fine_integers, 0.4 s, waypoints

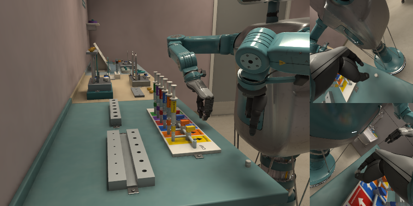R 301 -32 43, 0 0 -100, -34 94 0, 1, tips 15 35 124, 16 59 125, 6 44 68. L 267 273 113, 0 0 -100, 41 91 0, 16, tips 15 -25 125, 16 -69 125, 6 -43 74. Base. Camera 573 833 335, -10 -96 -26, -99 10 0
30081,-3198,4253,-5496,30904,15,122,1549,3510,12391,1646,5891,12534,623,4372,6829,26742,27286,11255,6664,30677,19,1561,1482,-2526,12465,1552,-6873,12515,601,-4301,7417,0,0,0

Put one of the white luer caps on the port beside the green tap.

33950,-9424,6991,-5512,30909,17,0,1548,4029,12289,1630,5378,12430,628,4482,6443,26744,27268,11256,6664,30679,23,1592,1501,-2535,12467,1573,-6794,12443,596,-4316,7446,-1,-21,-1
